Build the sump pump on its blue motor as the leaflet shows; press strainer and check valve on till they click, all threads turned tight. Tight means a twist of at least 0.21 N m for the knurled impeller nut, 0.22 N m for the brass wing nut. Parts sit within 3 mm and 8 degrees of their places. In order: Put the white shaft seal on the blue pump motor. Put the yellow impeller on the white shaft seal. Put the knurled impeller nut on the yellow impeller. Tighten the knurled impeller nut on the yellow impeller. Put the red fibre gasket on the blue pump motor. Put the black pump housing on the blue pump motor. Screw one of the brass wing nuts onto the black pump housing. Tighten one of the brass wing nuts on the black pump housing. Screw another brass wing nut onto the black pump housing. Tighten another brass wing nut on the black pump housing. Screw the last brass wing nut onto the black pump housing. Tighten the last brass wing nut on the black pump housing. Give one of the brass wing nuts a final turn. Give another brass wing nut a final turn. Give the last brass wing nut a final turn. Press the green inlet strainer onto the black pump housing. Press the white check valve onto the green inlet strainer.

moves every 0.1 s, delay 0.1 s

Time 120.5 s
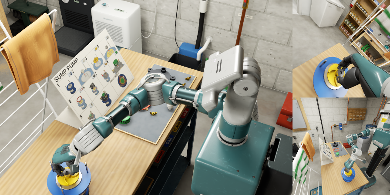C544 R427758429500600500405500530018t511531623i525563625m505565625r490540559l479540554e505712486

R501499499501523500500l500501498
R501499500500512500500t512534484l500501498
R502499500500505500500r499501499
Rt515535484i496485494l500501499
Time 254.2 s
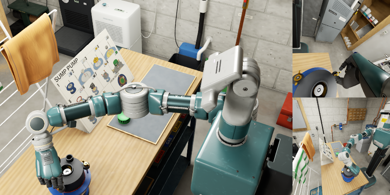C544 R425747413500600500536500407011t515528625i515565626m506543574r490540566l479539559e489698459

hold
hold
hold
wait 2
R502500500
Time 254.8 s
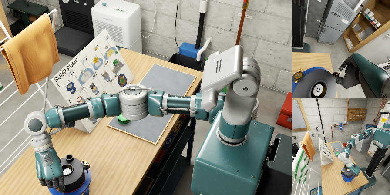C544 R425747413500600500539500408011t515528625i515565626m506543574r490540566l479539559e489698457

hold
hold
hold
R501502500
R501505500
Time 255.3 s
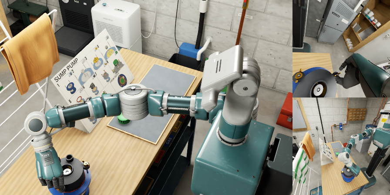C544 R425747413500600500539500408011t515528625i515565626m506543574r490540566l479539559e489698458

R501509500
R501510499
R501509499
R501507499t500503500i500496500
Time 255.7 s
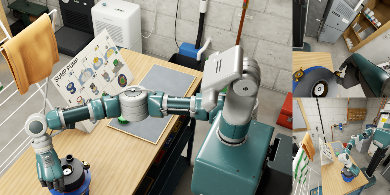C544 R425751413500600500539500408011t515528625i515565626m506543574r490540566l479539559e489700457

Rt500505500i500494500
Rt500503500i500497500
Rt500505498i500495498m500500499l500500499
R502500500500502500500t500506498i501493497m500500497r500500497l500500497
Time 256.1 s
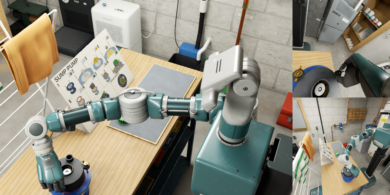C544 R425752413500600500539500408005t515532625i515562626m506543574r490540566l479539559e489700456

R502500500500509500500l501500497
R502499500500520500500t501505499i501493498m500500497r500500497
R501499501501536501500t501506499m500500497r500500497l501501498e517504549
R501500501501548501500i501494499m500500497l500500498
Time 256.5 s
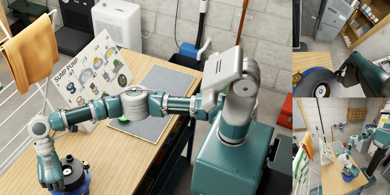C544 R425752413500600500527500404003t514534624i516560625m506543571r490540563l479539557e491701462

R501499501500551501500m500500497r500500497l500500498e522493550
R501499500499549501500m500500497r500501497l500500498e517481538
R500499500500545501500
R500500500500542501500t503504499m500501497l500501499
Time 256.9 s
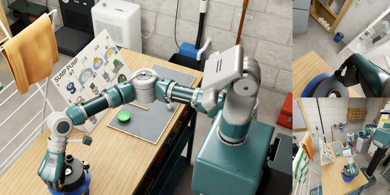C544 R425752413500600501464501407002t514535624i516561626m506544567r490540559l479540554e499698481

R500500500500540501500
R500500500500540501500t503506499i500492498r500501499l500501499
R501500499500541500500
R501500499500543500500
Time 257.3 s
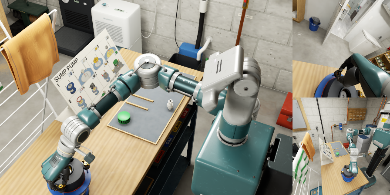C544 R426752413500600500416500446003t513534624i516560626m506545564r490542558l478541552e500685485

R500500500500540500500t505506498
R500500500501533501500t505505499i500494499m500500501r499500501l500500501
R500500501501521501500t504504499i501495499m500499502
R501499501t504504500m500499503r500500502l501499502
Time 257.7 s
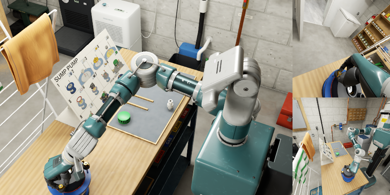C544 R425752412500600500401500487003t512534624i516559626m506545564r490542558l478541552e498683481

Ri500496499m500500503r500499503l501499502
Ri499497499m500500503r500499503l501499502
Ri499496499m500500503l500500502
Rt504504499r500500502l500500502
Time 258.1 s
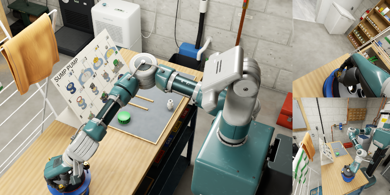C544 R425752412499600500400499495003t511533625i516559626m507544570r490541562l478540556e497683479

R501500501m500500502r500500502
R501500501500503499500
R501500501500510499500l501500501
R501500501500517500500m500500501r500500501
R502500501500520500500
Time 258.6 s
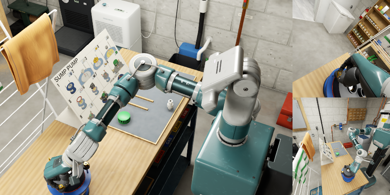C544 R425752412500600500400500500003t510533624i516559626m507544571r490541563l479540557e497683478

R502500501500519500500
R502500501500512500500
hold
Rt507503500i500499499
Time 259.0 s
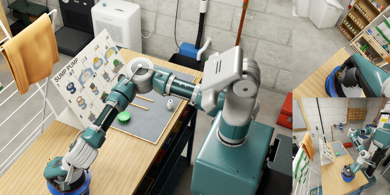C544 R425752412499600500403499522003t508533624i516559626m507544572r490541564l479540558e495684474

hold
hold
hold
R501500501500491499500
R501500501500480499500t507501500i499499500m500500501l500500501e506498512
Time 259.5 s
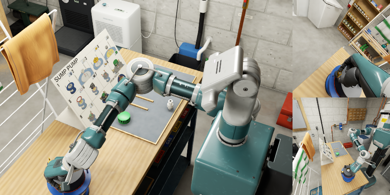C544 R425752412500600500402500519004t509533624i517560626m507544572r490541564l479540558e495684475

R502500502500465499500t506499500i498502500m500500502r500500501
R502500502500455499500t504496500i498505500r500500502e513497523
R501500501500457500500t503495500m500500502l500499501e511496518
R500498500499467501500i499504499
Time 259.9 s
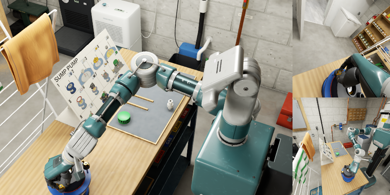C544 R426752413501600501403501474008t514531624i515563626m507544574r490541565l479540559e498683481

R500495498499481500500
R500491498499492500500i500501500
R501486498
R501483498
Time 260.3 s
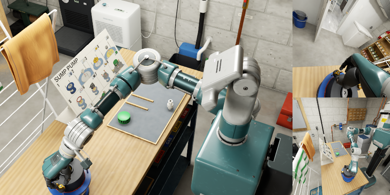C544 R425750413500600500412500452011t515528624i515566625m507544575r490541566l478539559e500682484

R501483498
R501487498
R501493499
hold
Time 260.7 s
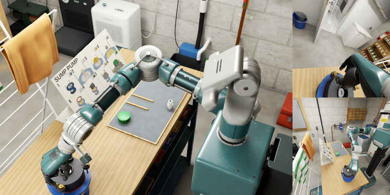C544 R426744413500600500412500453011t515528624i515566625m507544575r490541566l478539559e501679485

hold
hold
hold
R500500498
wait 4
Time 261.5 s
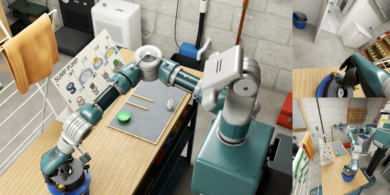C544 R425744413500600500412500453011t515528624i515566625m507544575r490541566l478539559e501679485

Rt500497501i500505501m499500503
Rt499485502i500517502m499504519
Rt500471501i502529501m498519539
Rt500466498i505531498m498549544
Rt501474497i506523497m500557529
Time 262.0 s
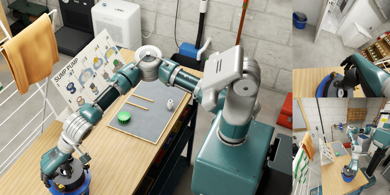C544 R425744413500600500412500453050t515507626i516589628m504554607r490541566l478539559e501679485

Ri507511497m502539509
Rt500495499i504504499m502519500
hold
hold
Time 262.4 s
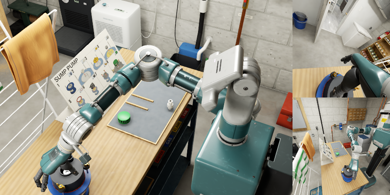C544 R425744413500600500412500453096t515488623i523605625m506606625r490541566l478539559e501679485

R503499504t500503501i500496501m500496500e502496502
R506498512t500508501i500490501m500490500e507495509
R511498524t500513501i500488501m500488500
R517498535500501500500m500494500
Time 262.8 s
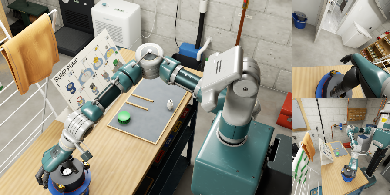C544 R427744416500600500412500453089t515494624i523597626m506599625r490541566l478539559e502678486

R521499547t500505501i500499500r500500499
R524499555500501500500t500501500i500500499m500498500r500499500e537501539
R526500559500501499500t500503500i500501500m500499500e541501538
R527500559500502499500t500508500i500498500m500497500r500500499l501501499e544500535
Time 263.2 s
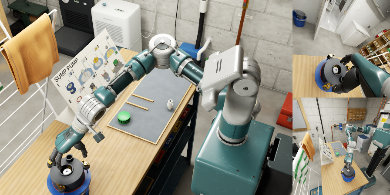C544 R436743439500600500411500454077t515502625i523593625m506594625r490540566l478539559e518678504

R527504558t499500500i500497500r500500501l501500500
R526508557501502500500t500501500i500498500r500500501
R525514556t500505500i500496500m500496500r500500498l500500499
R524519555t500500499i500499500m500499500r500501500l500500501e541514520
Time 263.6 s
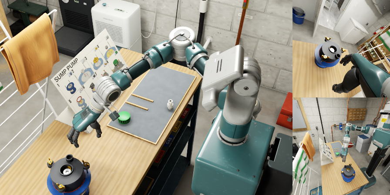C544 R446746462499600500410500456070t515506625i523590625m506591625r490540566l479539559e536681515

R524524553500501499500t500497500r500500501l500500501e538514516
R524526553500502499500t500496500r500500501l500500501e536514513
R524528552e536517511
R524529553e534517508
